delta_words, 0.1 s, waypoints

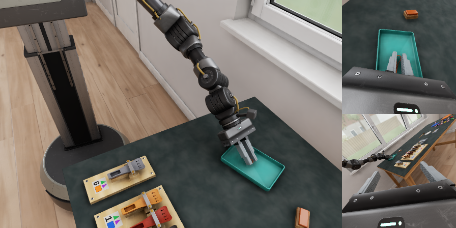R -568 478 442, 98 7 -21, -22 27 -94, 110. L 260 659 476, 46 60 -65, -81 0 -58, 13. Camera 1480, 1 70 72, 100 -1 0

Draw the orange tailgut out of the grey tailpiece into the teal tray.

R right 0 L right 0 cw 1 open 17
